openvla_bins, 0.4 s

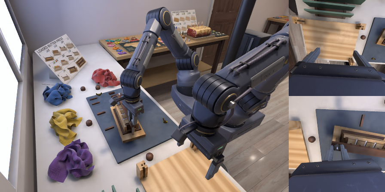R -54 114 792, -1 81 58, -60 -47 65, 23. L 143 176 483, -2 81 58, -48 -52 71, 110. Base. Camera 1486, 2 -81 -58

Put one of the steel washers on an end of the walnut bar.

128 128 128 128 128 128 87 128 128 128 128 128 128 255 128 128 128
